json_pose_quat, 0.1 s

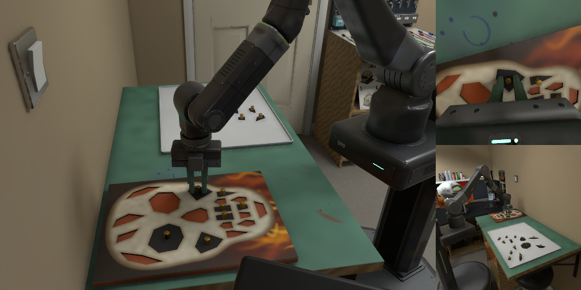R 611 -100 30, 0 0 -100, -87 50 0, 18. Base. Camera 911 547 571, -41 -75 -51, -88 48 0
{"arm": {"position": [0.611, -0.100, 0.030], "rotation": [0.002, 0.500, -0.866, 0.001], "gripper": 0.018}, "base": [0.000, 0.000, 0.000]}

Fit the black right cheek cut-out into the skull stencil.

{"arm": {"position": [0.611, -0.100, 0.032], "rotation": [0.001, 0.500, -0.866, 0.000], "gripper": 0.026}}
